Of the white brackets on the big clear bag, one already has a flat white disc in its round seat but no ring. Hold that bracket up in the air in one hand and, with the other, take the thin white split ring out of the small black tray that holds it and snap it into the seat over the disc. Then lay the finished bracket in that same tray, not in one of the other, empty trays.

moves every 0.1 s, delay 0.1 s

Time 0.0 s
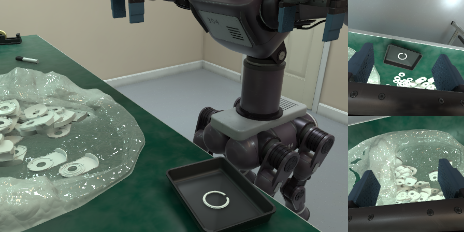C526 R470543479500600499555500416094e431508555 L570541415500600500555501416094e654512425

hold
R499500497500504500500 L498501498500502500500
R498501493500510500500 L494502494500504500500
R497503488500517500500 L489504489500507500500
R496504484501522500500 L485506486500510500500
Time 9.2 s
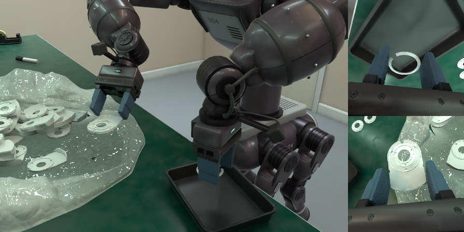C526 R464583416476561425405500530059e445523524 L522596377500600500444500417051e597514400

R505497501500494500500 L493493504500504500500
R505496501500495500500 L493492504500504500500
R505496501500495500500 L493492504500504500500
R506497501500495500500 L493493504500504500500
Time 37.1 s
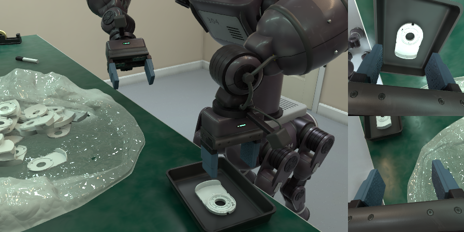C526 R477571435527561426406500466076e445495538 L528589374500600500408500462070e601509401

L503477508
L502488505
hold
hold
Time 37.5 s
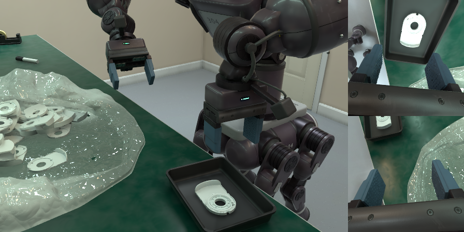C526 R477572435527561426406500466076e445495538 L529581377500600500408500461070e608511402

hold
hold
hold
hold
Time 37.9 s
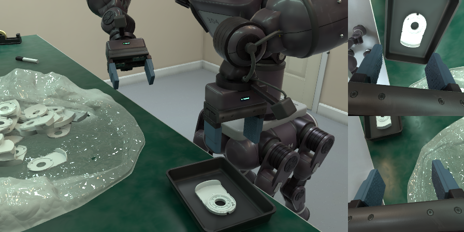C526 R477571435527561426406500466076e445495538 L529581377500600500408500461070e608511402

hold
hold
hold
hold
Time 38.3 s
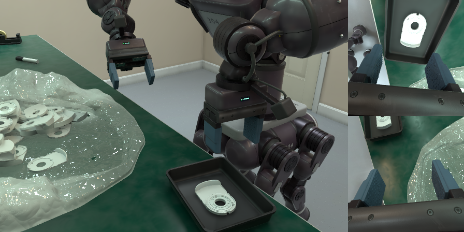C526 R477571435527561426406500466076e445495538 L529581377500600500408500461070e608511402

done
